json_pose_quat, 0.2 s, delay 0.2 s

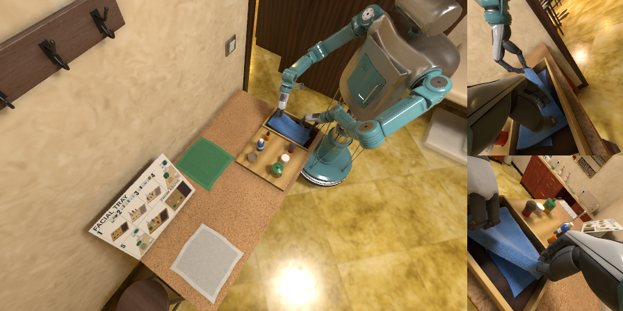R 498 -80 88, 0 0 -100, 59 81 0, 0, tips 17 42 122, 21 58 125, 6 57 125. L 351 21 54, 0 0 -100, -80 60 0, 29, tips 15 -25 124, 21 -69 125, 4 -69 125. Base. Camera 991 701 1223, -12 -45 -89, -97 24 1
{"right": {"position": [0.498, -0.080, 0.088], "rotation": [0.001, 0.310, 0.951, 0.002], "gripper": 0.000, "thumb": [0.017, 0.042, 0.122], "index": [0.021, 0.058, 0.125], "middle": [0.006, 0.057, 0.125]}, "left": {"position": [0.351, 0.021, 0.054], "rotation": [0.000, 0.446, -0.895, 0.002], "gripper": 0.029, "thumb": [0.015, -0.025, 0.124], "index": [0.021, -0.069, 0.125], "middle": [0.004, -0.069, 0.125]}, "base": [0.000, 0.000, 0.000]}

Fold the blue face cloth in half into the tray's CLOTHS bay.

{"right": {"position": [0.497, -0.080, 0.089], "thumb": [0.021, 0.074, 0.104], "index": [0.019, 0.033, 0.113], "middle": [0.005, 0.044, 0.118]}, "left": {"position": [0.351, 0.022, 0.028], "rotation": [0.000, 0.441, -0.897, 0.003], "gripper": 0.030}}
